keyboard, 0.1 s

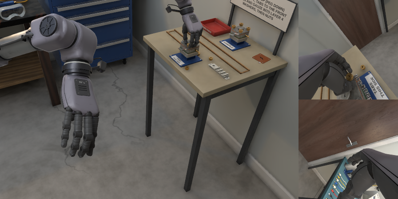R -158 506 438, -36 87 -35, 56 -10 -82, 96, tips 15 -12 123, 26 105 124, 5 106 125, -16 106 122, -40 102 103. L 208 694 1192, 0 100 1, -51 -1 86, 22, tips 16 -28 124, 22 -65 126, 5 -65 125, -11 -40 66, -27 -38 59. Base. Camera 797, 2 66 75, 100 -3 0

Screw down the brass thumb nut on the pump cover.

L> e9 x1
